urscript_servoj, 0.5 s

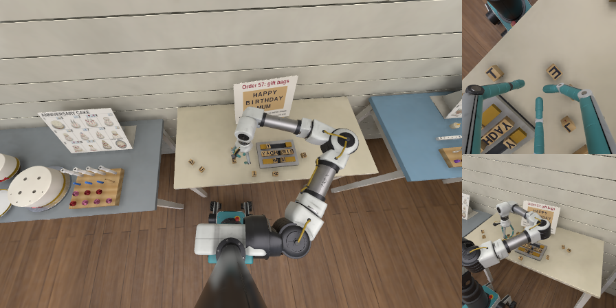R joints 106 37 -96 112 -81 89 -130, 430 -65 62, -3 -2 -100, 91 40 -3, 33, tips 0 -38 200, 13 8 200, -13 8 200. Torso joints 282. Base. Camera 115 -7 921, 36 1 -93, 1 -100 0
servoj([1.8461, 0.6402, -1.6727, 1.9461, -1.4159, 1.5541, -2.2617])
rq_move(208)
set_thumb([0.000, -0.038, 0.200])
set_index([0.013, 0.008, 0.200])
set_middle([-0.013, 0.008, 0.200])
set_torso([0.282])
set_base([0.000, 0.000, 0.0000])

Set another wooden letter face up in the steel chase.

servoj([1.8144, 0.1698, -1.6492, 1.6514, -1.3984, 1.5476, -2.3842])
rq_move(207)
set_torso([0.283])
set_base([0.000, 0.000, 0.0003])
